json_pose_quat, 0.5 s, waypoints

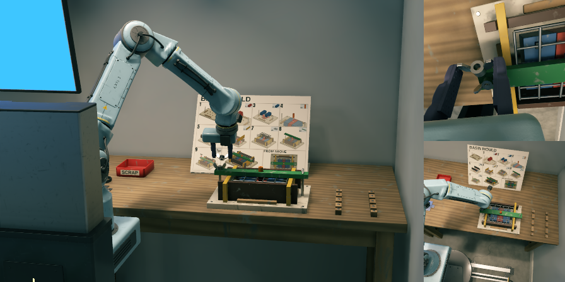R 483 -308 132, 32 3 -95, 2 -100 -2, 40. Base. Camera -1351 -660 631, 95 21 -24, 21 -98 -2
{"arm": {"position": [0.483, -0.308, 0.132], "rotation": [0.012, -0.987, -0.009, -0.163], "gripper": 0.040}, "base": [0.000, 0.000, 0.000]}

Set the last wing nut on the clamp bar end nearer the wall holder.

{"arm": {"position": [0.454, -0.476, 0.148], "rotation": [0.005, -0.900, -0.003, -0.436], "gripper": 0.031}}
